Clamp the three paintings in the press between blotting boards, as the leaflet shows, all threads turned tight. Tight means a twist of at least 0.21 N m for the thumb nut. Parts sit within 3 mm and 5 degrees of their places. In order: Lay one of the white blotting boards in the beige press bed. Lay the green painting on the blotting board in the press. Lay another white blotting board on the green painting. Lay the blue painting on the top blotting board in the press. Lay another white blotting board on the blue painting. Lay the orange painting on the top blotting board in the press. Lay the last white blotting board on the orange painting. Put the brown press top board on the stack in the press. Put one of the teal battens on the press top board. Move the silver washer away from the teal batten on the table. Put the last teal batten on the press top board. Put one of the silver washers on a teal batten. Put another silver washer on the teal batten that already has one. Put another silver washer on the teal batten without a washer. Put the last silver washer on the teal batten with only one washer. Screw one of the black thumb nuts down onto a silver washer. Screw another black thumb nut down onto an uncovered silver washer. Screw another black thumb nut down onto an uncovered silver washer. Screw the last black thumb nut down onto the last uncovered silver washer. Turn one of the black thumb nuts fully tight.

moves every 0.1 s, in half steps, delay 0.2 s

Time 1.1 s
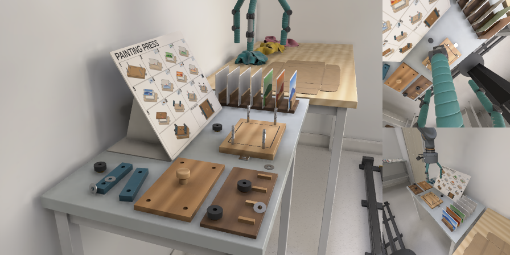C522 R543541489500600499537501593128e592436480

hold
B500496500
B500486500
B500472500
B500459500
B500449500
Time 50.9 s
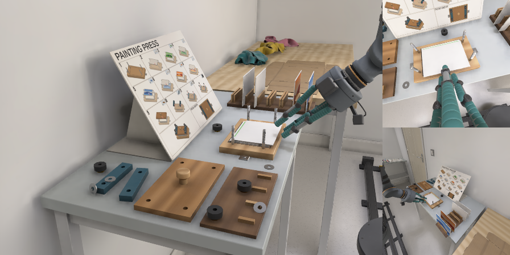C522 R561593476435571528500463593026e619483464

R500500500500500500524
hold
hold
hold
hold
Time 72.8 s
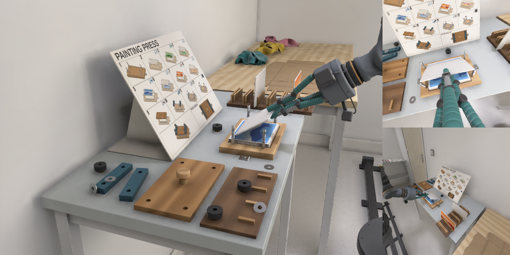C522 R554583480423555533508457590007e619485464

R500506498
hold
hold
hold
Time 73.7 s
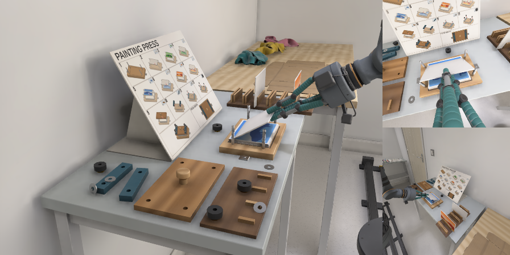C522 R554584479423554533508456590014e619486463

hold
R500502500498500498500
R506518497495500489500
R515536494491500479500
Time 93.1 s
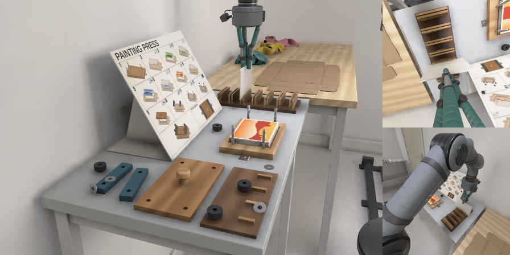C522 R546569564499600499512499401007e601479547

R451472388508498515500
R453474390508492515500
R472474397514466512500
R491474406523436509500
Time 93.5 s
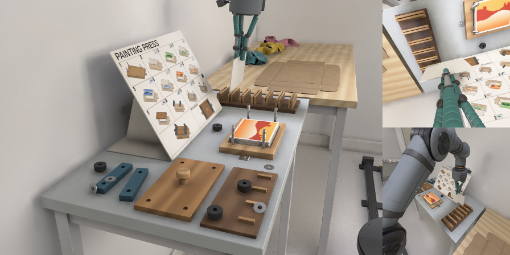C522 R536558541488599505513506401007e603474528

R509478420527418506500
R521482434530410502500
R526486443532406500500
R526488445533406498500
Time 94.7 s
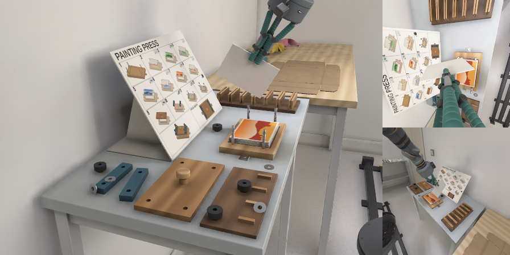C522 R545552500456586526584530544007e625459501

R522530446561426500500
R521544448564432503500
R519562448566440507500
R515576452561448509500
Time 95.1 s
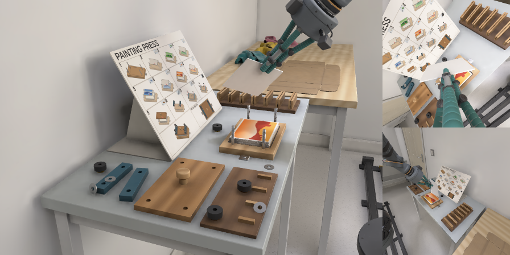C522 R551558488438572531539493592007e628462486

R511580467543462508500
R506576483522480505500
R503564496508492501500
R500550500
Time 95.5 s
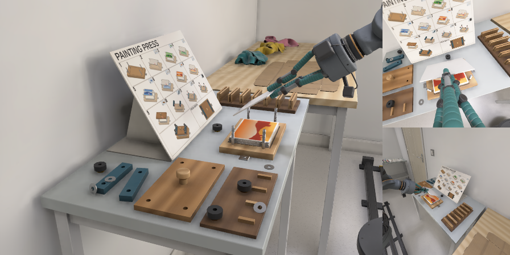C522 R554574480424555534509458590007e622478467

R500528500
hold
R500500502
R500500502
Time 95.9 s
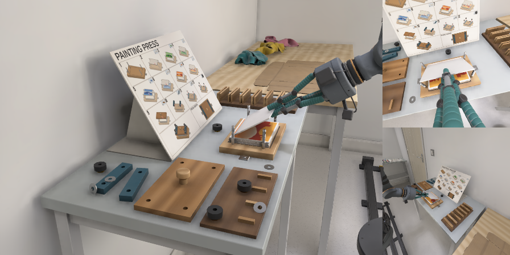C522 R554582479423554533507456590007e620484464

hold
R500504498
R500508498500502500500
hold
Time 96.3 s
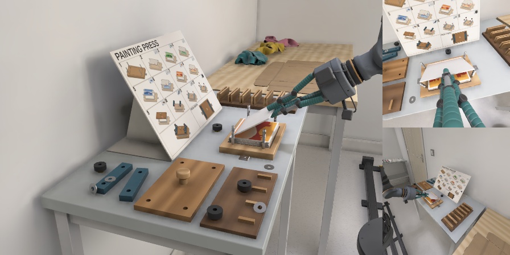C522 R554582480423555533507456590007e619484464

hold
R500500500
hold
R498500500500500500519
hold
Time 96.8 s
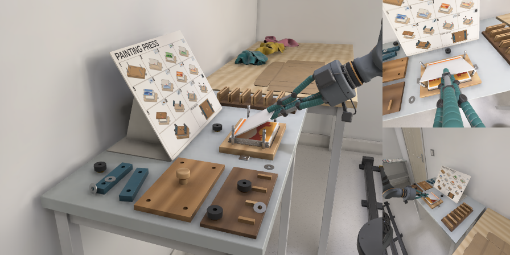C522 R554583479423555534508456590007e619485464

R500500500
hold
hold
hold
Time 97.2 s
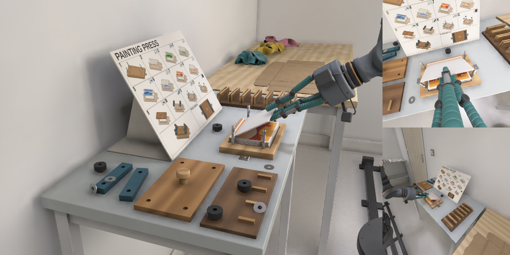C522 R554583479423555534508456590025e619485464

R502504500498500498500
R506520497495500489500
R513536494491498479500
R515540494489498474500
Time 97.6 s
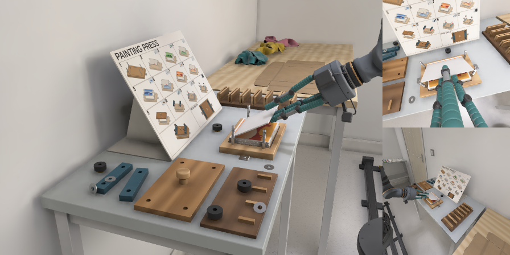C522 R554584479424556533507457590026e619485464

R515536494489500476500
R517528492494500485500
R521518493
R521508491
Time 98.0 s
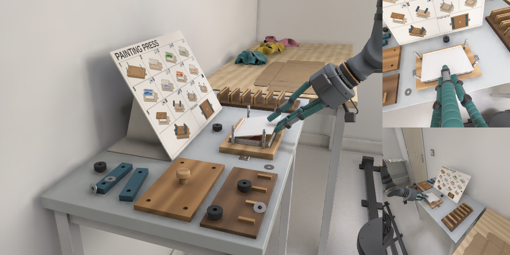C522 R557592478434570528501463593026e617484467

R517500492
R511498495
hold
hold
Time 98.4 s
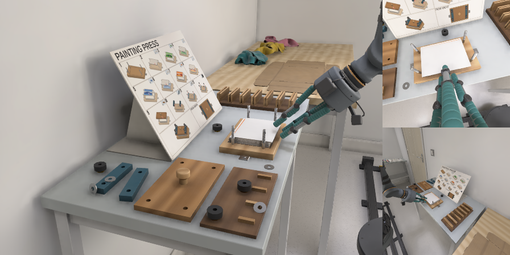C522 R561594476435571528500463593026e619484465

hold
R500500500500500500524
hold
hold
hold
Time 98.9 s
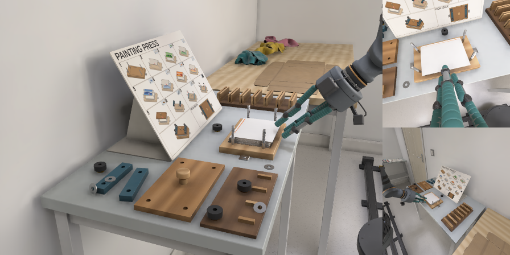C522 R561594476435571528500463593032e619484465

hold
hold
R492498503
R479492509
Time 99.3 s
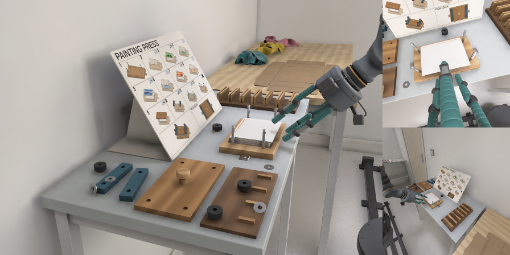C522 R561594476435571528500463593050e619484465

R472490512
R476490511
R483492510
R485494506
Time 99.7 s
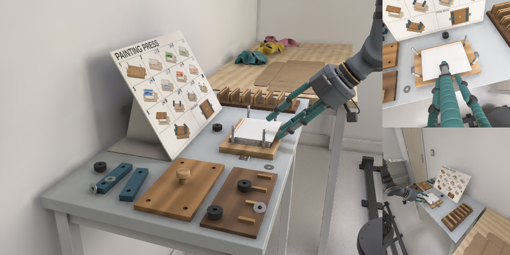C522 R557592478435571528500463593050e617483469

R489496505
hold
hold
hold
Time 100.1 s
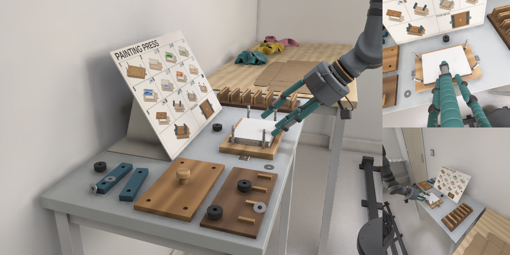C522 R555591479435571528500463593050e616482470

R500476502500500498496
R503452510499500496500
R514444544496496487500
R521450582495492479500
R515464609492492471500
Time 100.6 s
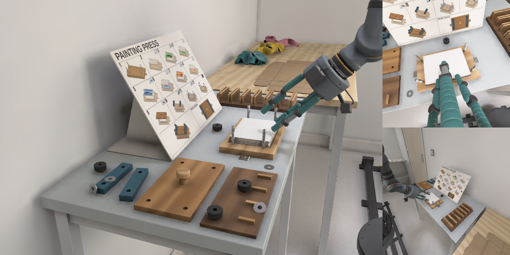C522 R555585480437573527498464593050e619474478

R508476616493492467500
R501488595494492473500
R496496570495494481500
R494498556496496483500
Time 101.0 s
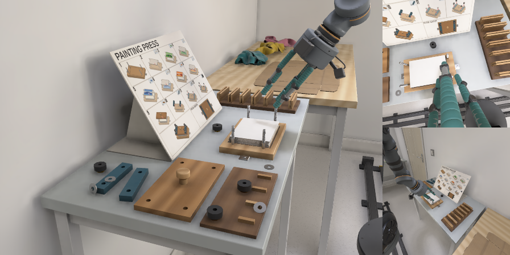C522 R558578500450584519487470595046e620463498

R494498556498496484500
R492498555498494486500
R490498557496494485500
R490500555496494485500
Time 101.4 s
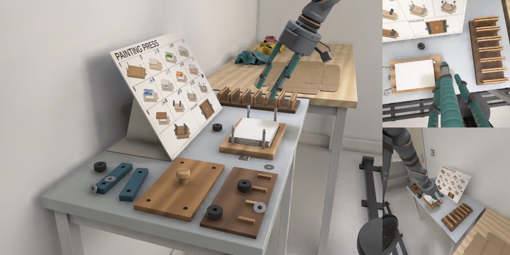C522 R557577514461591513479477595046e619461512

R491502553496494485500e485512567
R489502563497494481500e479520576
R484502589493492475500e470530589
R481502606490490468500
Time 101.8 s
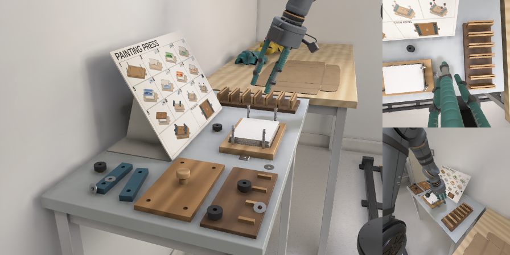C522 R555577526471595510473482595046e616464526

R479504610488488468500
R480502598492488473500
R485502577495492479500
R491500549498494488500
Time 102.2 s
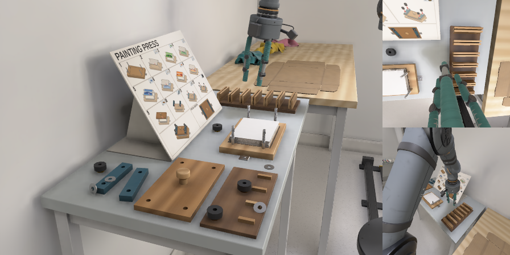C522 R551577548492600501464496593046e605474544

R497500524
R499498506500500500500
hold
hold
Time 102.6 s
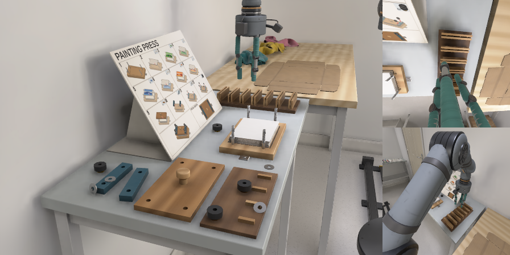C522 R549577557500600498460502592046e602479548

B500502500
B500506500
B500513500
B500520500
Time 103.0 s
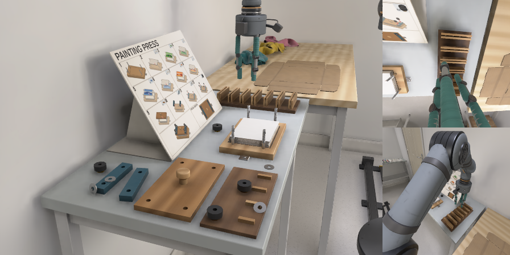C522 R549577556500600498461502592046e602479547

B500528501
B500536501
B500543501
B500548500
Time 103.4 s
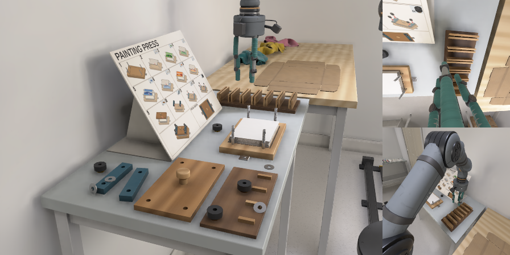C522 R545577547500600498461502592046e597479537

B500553501
B500559501
B499563501
B499566501
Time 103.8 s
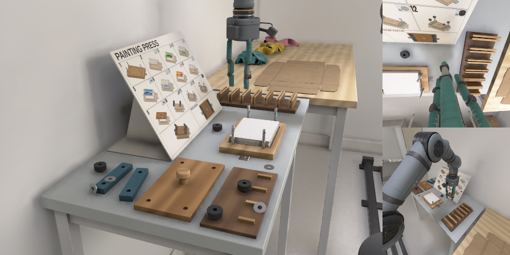C522 R537577527500600498460502592046e589479515

B500569501
B501571501
B500573501
B500573501
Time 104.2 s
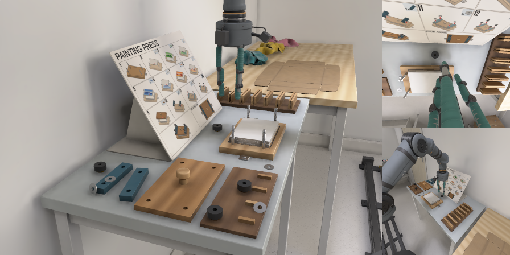C522 R526577500500600498460501592046e578479488

B500572501
B500571501
B501569501
B500566501
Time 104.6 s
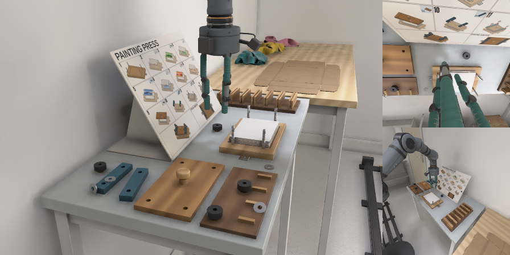C522 R515577470500600499460501592046e566479458

B500562501
B501557501
B500552501
B500547501
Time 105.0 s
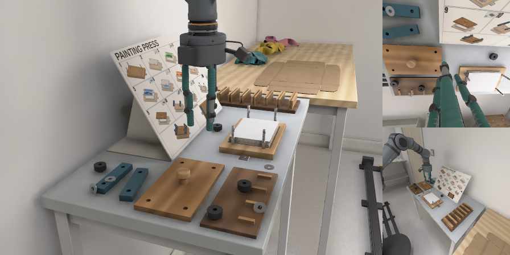C522 R504577443500600499460501592046e556479433

B501541501
B500534500
B500527500
B500519500
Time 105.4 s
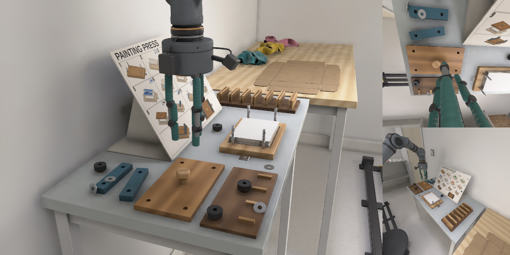C522 R497577425500600499459501591046e550479416

B500511500
hold
hold
hold
